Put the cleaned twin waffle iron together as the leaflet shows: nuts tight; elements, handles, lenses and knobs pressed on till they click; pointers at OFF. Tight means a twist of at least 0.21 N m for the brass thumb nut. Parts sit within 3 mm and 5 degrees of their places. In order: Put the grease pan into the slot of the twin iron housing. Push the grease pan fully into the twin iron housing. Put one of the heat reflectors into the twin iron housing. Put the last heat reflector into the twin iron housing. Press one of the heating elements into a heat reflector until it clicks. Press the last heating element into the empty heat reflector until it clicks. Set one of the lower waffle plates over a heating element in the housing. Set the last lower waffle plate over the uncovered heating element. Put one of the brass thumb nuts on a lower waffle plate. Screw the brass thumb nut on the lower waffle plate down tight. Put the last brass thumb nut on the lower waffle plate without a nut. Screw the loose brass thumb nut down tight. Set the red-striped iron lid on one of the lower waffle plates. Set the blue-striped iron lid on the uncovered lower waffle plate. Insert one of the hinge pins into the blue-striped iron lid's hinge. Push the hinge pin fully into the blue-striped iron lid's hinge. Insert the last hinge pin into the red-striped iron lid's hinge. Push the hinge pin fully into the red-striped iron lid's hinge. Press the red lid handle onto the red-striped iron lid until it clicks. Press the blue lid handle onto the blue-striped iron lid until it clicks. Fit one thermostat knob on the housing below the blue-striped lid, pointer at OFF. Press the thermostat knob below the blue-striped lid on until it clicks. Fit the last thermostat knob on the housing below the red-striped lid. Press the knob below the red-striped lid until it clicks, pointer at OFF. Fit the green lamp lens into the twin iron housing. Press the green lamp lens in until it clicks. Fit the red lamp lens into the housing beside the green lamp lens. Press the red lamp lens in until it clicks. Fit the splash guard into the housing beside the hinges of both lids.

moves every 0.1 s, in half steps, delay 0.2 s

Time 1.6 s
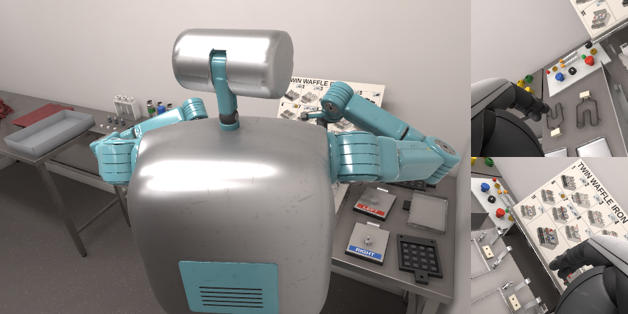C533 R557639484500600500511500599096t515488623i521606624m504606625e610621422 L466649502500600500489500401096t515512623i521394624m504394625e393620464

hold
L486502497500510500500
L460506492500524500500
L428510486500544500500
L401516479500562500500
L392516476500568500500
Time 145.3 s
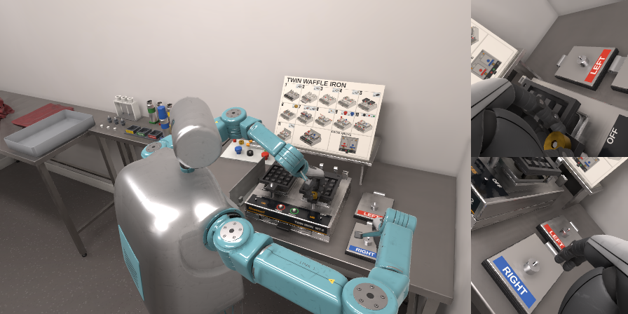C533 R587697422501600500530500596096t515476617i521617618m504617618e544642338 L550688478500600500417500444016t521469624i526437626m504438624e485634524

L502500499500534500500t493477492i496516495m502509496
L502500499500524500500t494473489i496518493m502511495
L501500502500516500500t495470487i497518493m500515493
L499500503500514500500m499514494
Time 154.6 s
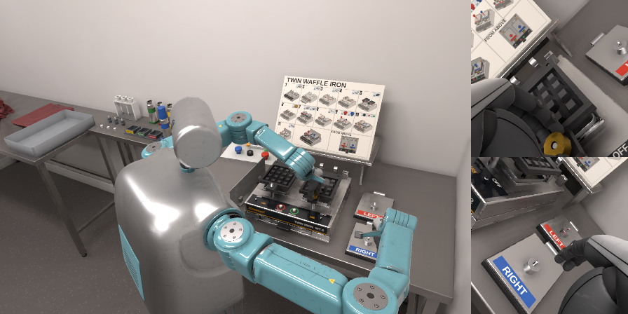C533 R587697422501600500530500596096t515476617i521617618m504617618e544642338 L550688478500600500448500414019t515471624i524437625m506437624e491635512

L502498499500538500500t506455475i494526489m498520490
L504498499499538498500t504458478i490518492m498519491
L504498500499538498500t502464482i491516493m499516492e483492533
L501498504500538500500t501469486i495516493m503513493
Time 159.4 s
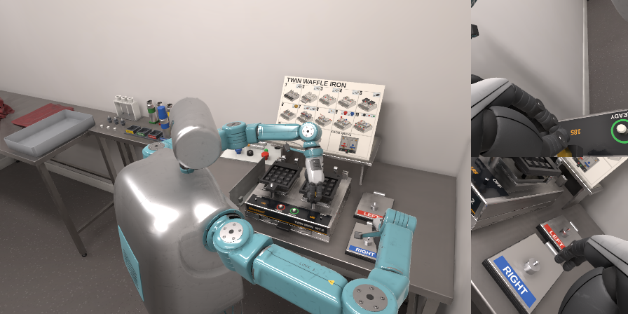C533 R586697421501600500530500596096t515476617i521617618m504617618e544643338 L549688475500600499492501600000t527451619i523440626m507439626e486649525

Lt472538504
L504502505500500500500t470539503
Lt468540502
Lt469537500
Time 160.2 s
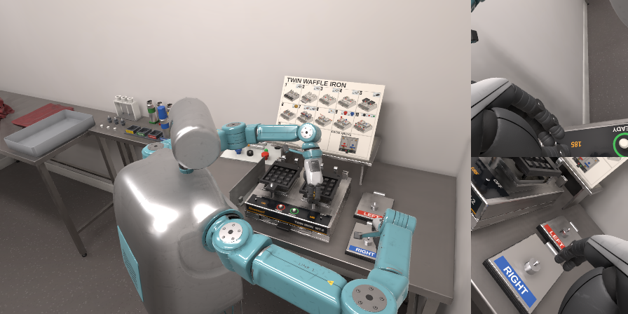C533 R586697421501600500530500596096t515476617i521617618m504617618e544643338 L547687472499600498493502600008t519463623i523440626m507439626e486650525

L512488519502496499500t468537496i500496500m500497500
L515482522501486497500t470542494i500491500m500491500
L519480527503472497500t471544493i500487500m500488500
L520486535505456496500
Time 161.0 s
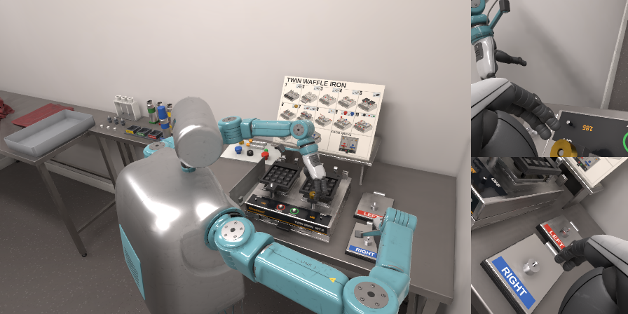C533 R587697422500600500530500596096t515476617i521617618m504617618e544643338 L550685477500600500453500588061t493503620i523427626m507427626e480646534

L508502514500440500500t512488501
L507502512500440500500t506495500
L506502510500444500500
L506504509500458500500e496476501
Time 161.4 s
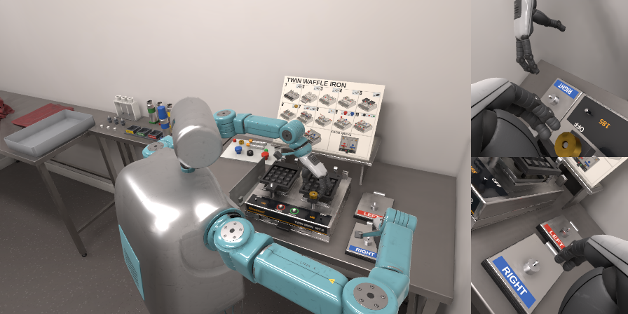C533 R587697422500600500530500596096t515476617i521617618m504617618e544643338 L551685480500600501420500559039t514481624i523427626m507427626e476641538

L502508506501474502500
L501506502500486500500
L500502500
L501500502500500500500
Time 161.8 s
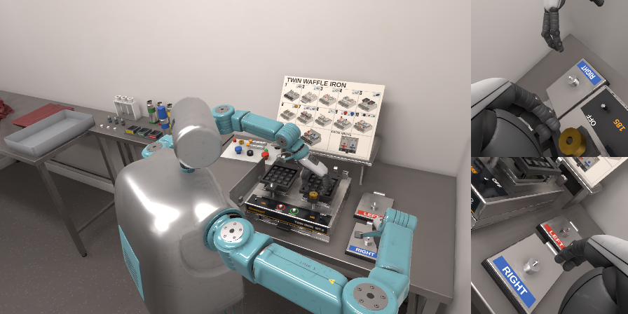C533 R587697422501600500530500596096t515476617i521617618m504617618e544643338 L552686481500600501408499540038t515480624i523427626m507427626e475638538

hold
hold
L494502491
L489504483
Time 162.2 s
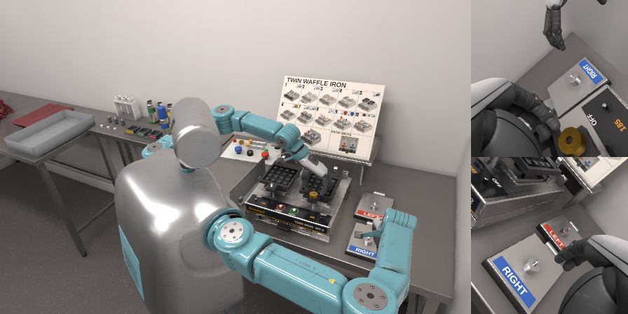C533 R587697422501600500530500596096t515476617i521617618m504617618e544643338 L552686481500600501408499540038t515480624i523427626m507427626e475638538

L489508483
L493510488t500498500i500504500m500504500
L496508495t500492500i500509500m500510500
L499506498t500488500i500513500m500512500
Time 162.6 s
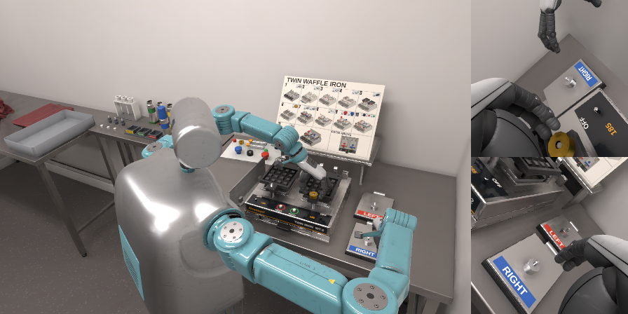C533 R587697422501600500530500596096t515476617i521617618m504617618e544643338 L550688478500600501408499540038t515480624i523427626m507428626e476639538

Lt500489500i500506500m500506500
Lt500499500i500503499m500501499
Lt502480493i499511496m499511495
Lt505462482i497521492m498521490
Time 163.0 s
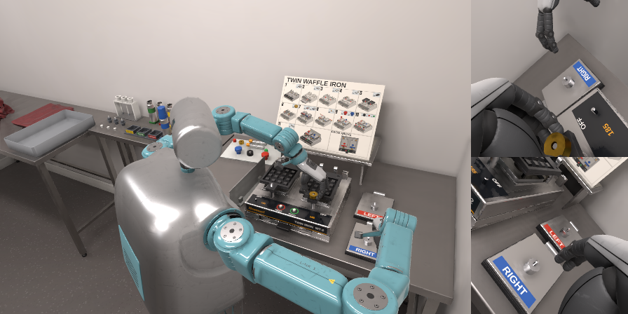C533 R587697422501600500530500596096t515476617i521617618m504617618e544643338 L550688478500600501408499540023t515473625i524435626m507435626e476639538

L500500500498502501500t507454474i496525489m498525487
L499498498498512501500
L500498500500522500500t508455475i496526489m499524487
L500498500499526498500t508457477i498526489m499523488
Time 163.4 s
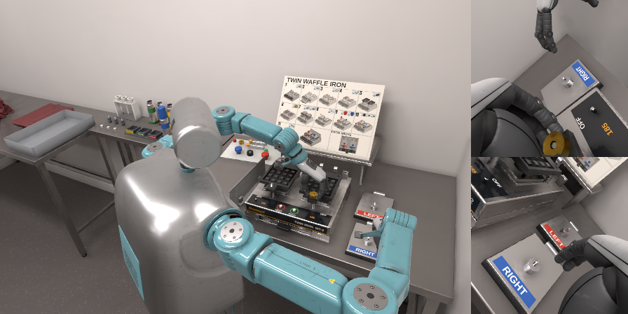C533 R587697422501600500530500596096t515476617i521617618m504617618e544643338 L550689478499600500410499544018t514470624i522436625m506437625e476640538

L499498498500528500500t506460479i497524490m499521489
L496498495500528500500t505465484i491518493m498518492
L498498494500528500500t503472488i491513495m498515493
L499500498500528500500t503477492i494512496m500512495
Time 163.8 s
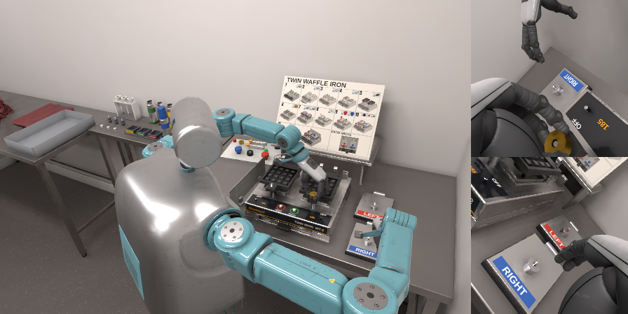C533 R587697422501600500530500596096t515476617i521617618m504617618e544643338 L550689478500600500420500560016t515470624i527439625m505438625e476642538

L499500498500530500500t502480494i496512496m500511496
L499500498500530500500t501484495i497510496m501509496
L499500498500526500500t499483494i497511496
L497500497500516500500t498480494i497512496
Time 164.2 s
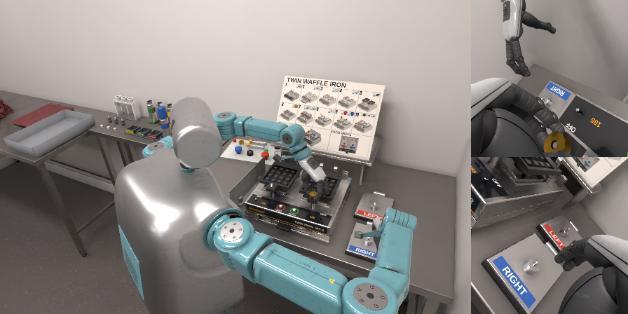C533 R587697422501600500530500596096t515476617i521617618m504617618e544643338 L550688478500600500435500576018t519471624i525437626m505439625e477646537

Lt497474490i496516494m501511495
L497500497501502502500t498467486i496520493m501515493
Lt498465484i496521492m501516492
hold
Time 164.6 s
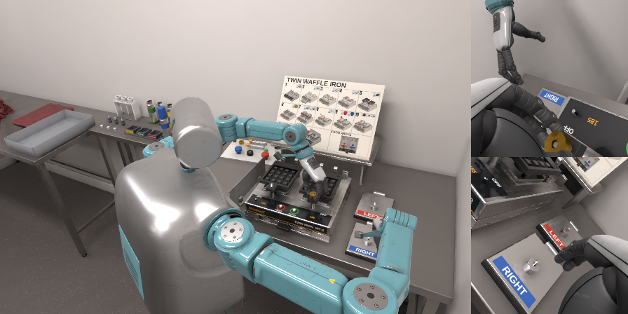C533 R587697422500600500530500596096t515476617i521617618m504617618e544643338 L551689478500600500440500580017t520470624i524437625m505439625e478647536

L497500497500502500500t499460480i496524490m500519491
L496500495500510500500t501451470i495530486m499524487e503494497
L494500496501516502500t500450469i494530485e506498493
L491500495501520502500t498452470i493529486m497522487
L496498495500520500500t498454473i494528487
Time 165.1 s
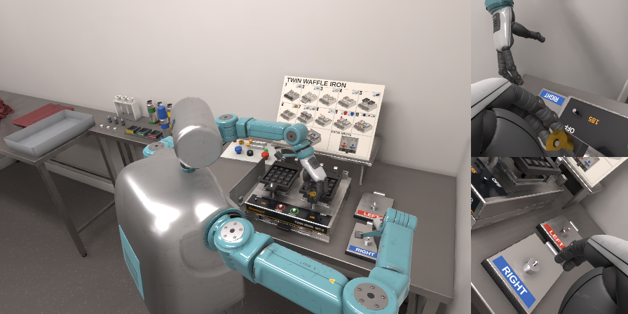C533 R587697422500600500530500596096t515476617i521617618m504617618e544643338 L551689478500600500443500582016t521470624i526437626m506440625e478646536

L496498495500520500500t497456474m501521488
L494498496500520500500t495458476i494527488m500519489
L494498496501514502500t494460479i494526489m501517491
Lt492461480i494525489
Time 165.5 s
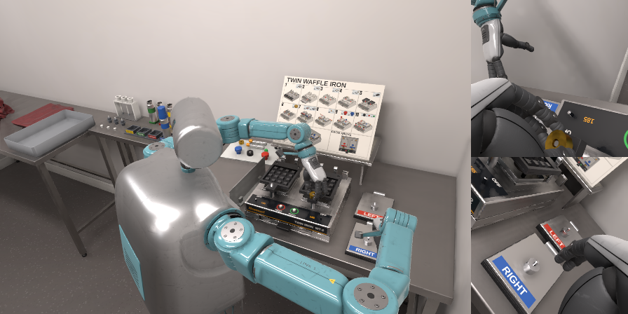C533 R587697422500600500530500596096t515476617i521617618m504617618e544643338 L551689478501600500455500589015t522469624i525437626m504441624e480648534

L496500500500500500500t491461480i492524489m498515492
L493498498i488521491m496514494
hold
Lt493461480m500517491
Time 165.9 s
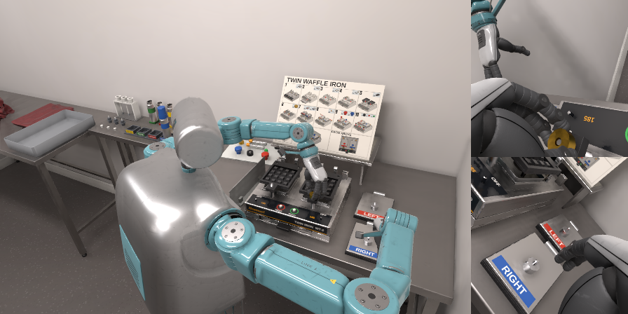C533 R587697422500600500530500596096t515476617i521617618m504617618e544643338 L551689478501600500456501590015t522470624i532440625m507441625e480648534

Li494523489m501519489
Lt497472489i496517494m501514493
Lt498491498i498505499m500504499
Lt499500500i498499501m498499501
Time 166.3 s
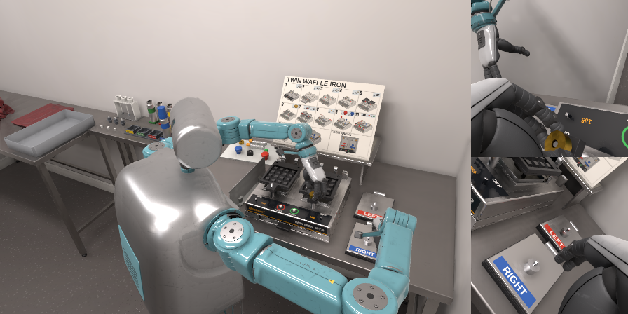C533 R587697422501600500530500596096t515476617i521617618m504617618e544643338 L551688478501600499457501590016t519470624i529438625m506440625e480648534

L500500500t500501500i499498500m499498501
Lt499501499i499498499m500498499
Lt499501499i499498499m500497499
Lt498505499i499495499m500493499
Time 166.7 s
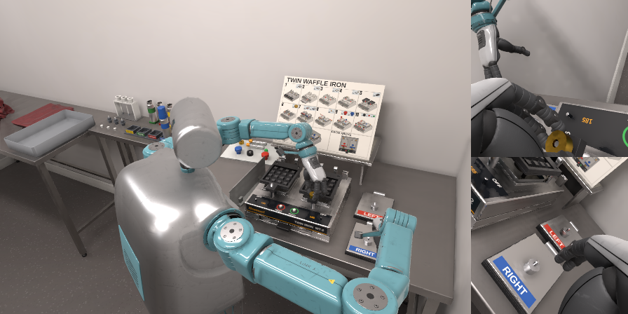C533 R587697422501600500530500596096t515476617i521617618m504617618e544643338 L551688478501600500457501590020t520472624i527435626m504438626e480648534

Lt497508500i499491500m501489500
Lt496506501i498494500m502491500
Lt497503501i498498500m502496500
L500496500i499500500
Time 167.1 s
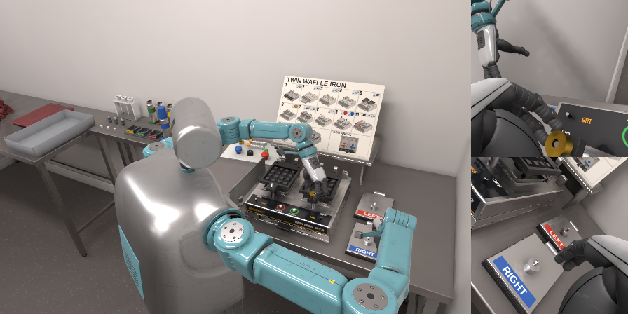C533 R587697422501600500530500596096t515476617i521617618m504617618e544643338 L551688478501600500457501590034t518478624i525428625m504430625e480648533

L500480500
L497464508500496500500t500499500m501500500
L488456530500488500500
L476456559500478500500
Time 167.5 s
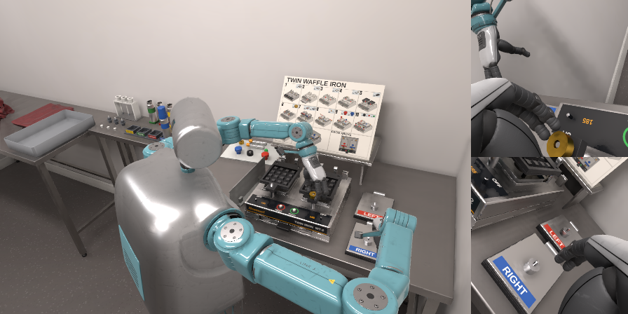C533 R587697422501600500530500596096t515476617i521617618m504617618e544643338 L551686478501600500457501590037t515479624i524428625m506428625e480646534

L464468588500466500500e432478568
L455480608500456500500e414482575
L452492618500452500500e405490570
L450498619500452500500e405494559
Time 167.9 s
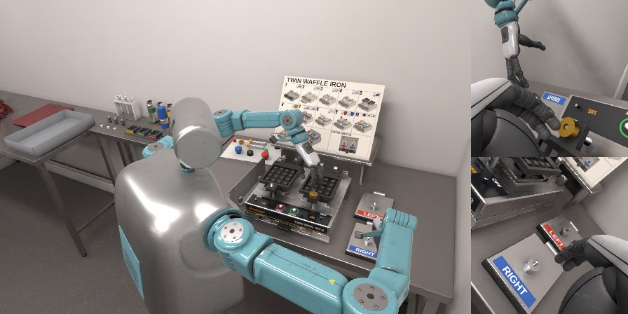C533 R587697422500600500530500596096t515476617i521617618m504617618e544643338 L545678493501600500440501580036t515479624i524427625m507428625e466642547

L450504619499452503500e403496549
L452508618499452503500
L452510618500454500500
L452514618500454500500
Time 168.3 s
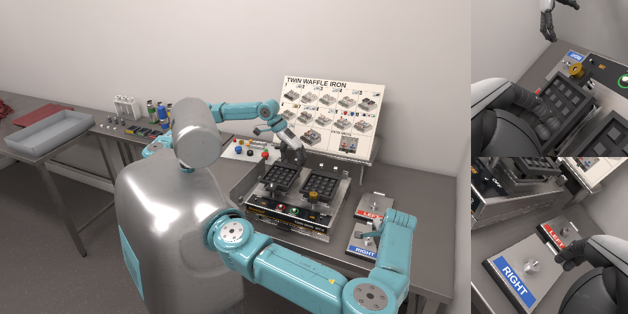C533 R587697422501600500530500596096t515476617i521617618m504617618e544642338 L534677519501600500415501553036t515479624i524427625m507428625e446641558

L452514618501452502500
L452516618501452502500e427500512
L452520618503452501500e432502508
L452520618502454499500e441504504
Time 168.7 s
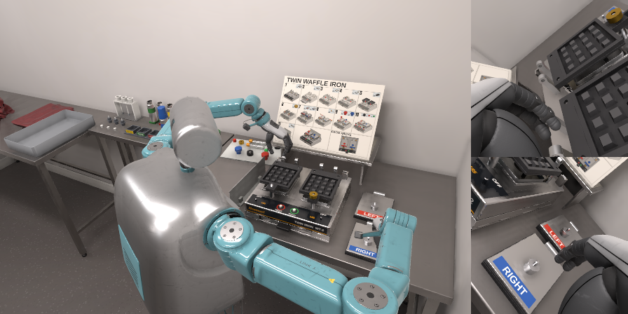C533 R587697422501600500530500596096t515476617i521617618m504617618e544642338 L524681544500600500402500520036t515479624i524427625m507428625e428642562

L454522617500454500500
L454522617500452500500
L451524616501452502500
L451526616501454502500
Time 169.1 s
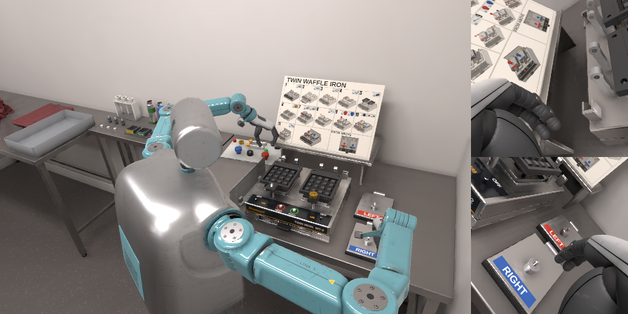C533 R587697422501600500530500596096t515476617i521617618m504617618e544643338 L514685570501600500401501485036t515479624i524427625m507428625e417644563

L453528615500454500500
L453530615502454499500e491502499
L453532615503454501500
L453534615503454501500
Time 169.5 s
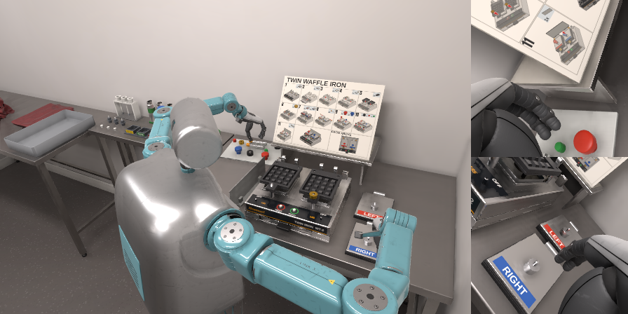C533 R587697422501600500530500596096t515476617i521617618m504617618e544643338 L504691595500600499413500451036t515479624i524427625m507428625e413646563

L454540613500454500500
L457542608500456500500
L463544592502462499500
L473544573503470501500
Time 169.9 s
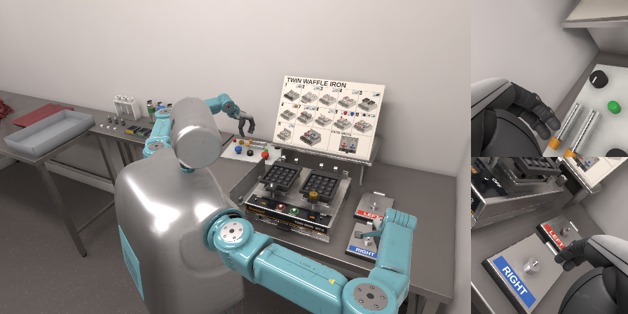C533 R587697422501600500530500596096t515476617i521617618m504617618e544643338 L493699620500600499434499425036t515479624i524427625m507428625e418648563

L485534545503482501500
L495524519
L500512506502498499500
hold
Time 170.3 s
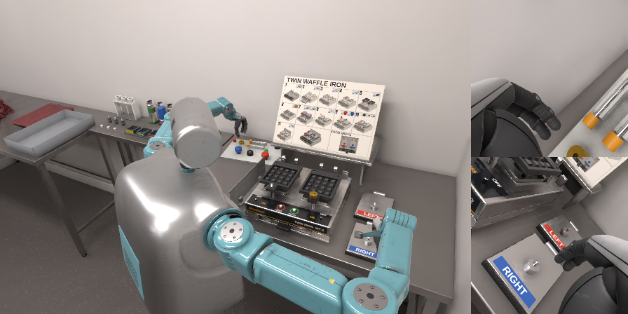C533 R587697422501600500530500596096t515476617i521617618m504617618e544643338 L488707634500600500450500414036t515479624i524427625m507428625e424651563

hold
hold
hold
L499516498
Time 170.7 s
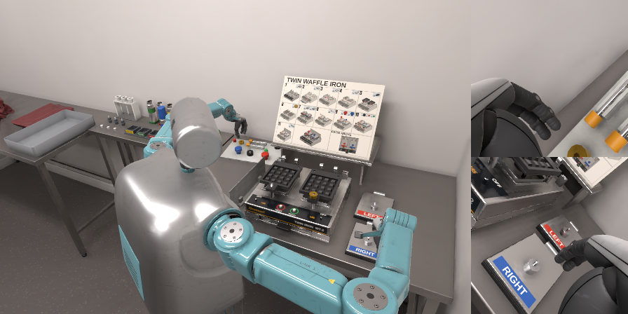C533 R587697422501600500530500596096t515476617i521617618m504617618e544643338 L488708634500600500450500413036t515479624i524427625m507428625e424652562

L501532497
L501540497498500501500e507508497
L499538498
L500530500
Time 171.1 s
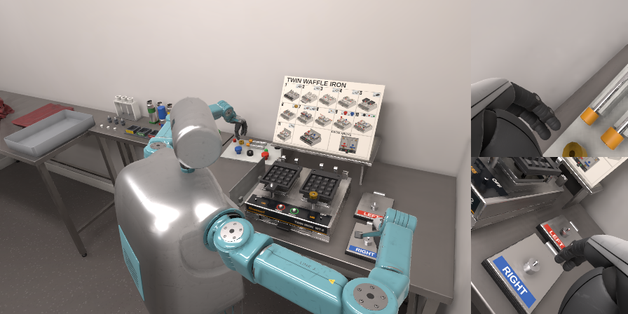C533 R587697422501600500530500596096t515476617i521617618m504617618e544643338 L488712634500600500450500413036t515479624i524427625m507428625e425653562

L500528500t500497500i500502500m500502500
L500518500t500492500i500508500m500508500
Lt500497500i500504500m500503500
Lt500495499i499502500m500502500
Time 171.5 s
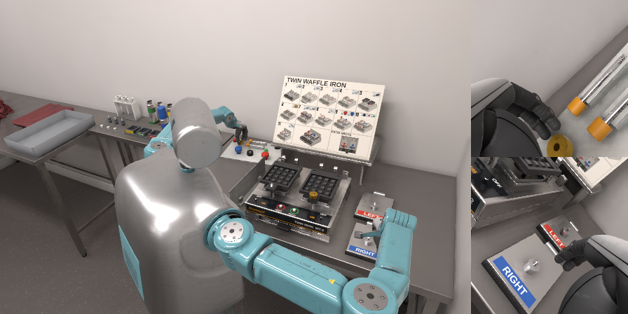C533 R587697422501600500530500596096t515476617i521617618m504617618e544643338 L488719634500600499450499413034t515477624i524428625m507428625e427656562

L500500500t500489497i499504499m500505498
Lt501484495i499507498m499508497
Lt501486496
L500496500t501488497
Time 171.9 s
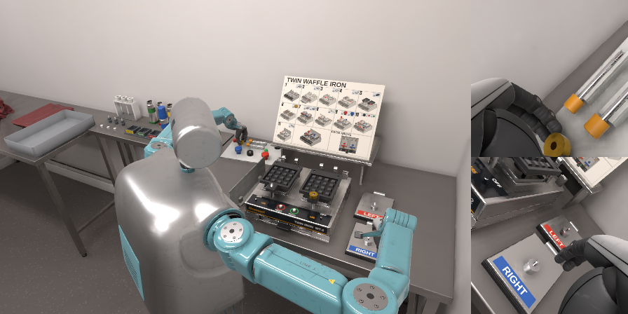C533 R587697422501600500530500596096t515476617i521617618m504617618e544643338 L488719634500600500450499413022t516470623i523434625m507433625e427656562

L501480497
L504460488500504500500
L508444456500510500500t500489497i499506499m500508498
L515436423500516500500
